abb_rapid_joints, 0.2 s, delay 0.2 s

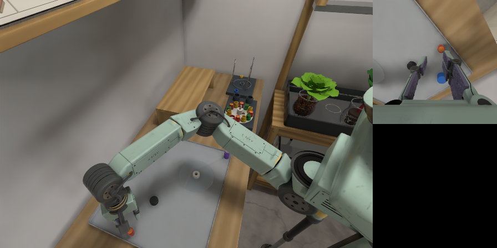R joints -1 109 -87 88 -71 95 -67, 596 399 106, 0 -1 -100, 38 93 -1, 36. Torso joints 619. Base. Camera 295 427 762, 49 -51 -71, -74 -67 -3
MoveAbsJ [-1.3,108.8,-86.6,87.7,-71.0,94.5,-67.5], vmax, fine, tool0;
g_MoveTo 36.3;
Set_torso [618.7];
Set_base [0.0,0.0,0.0];

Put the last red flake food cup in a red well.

MoveAbsJ [-3.9,106.0,-89.6,87.0,-74.2,91.3,-67.4], vmax, fine, tool0;
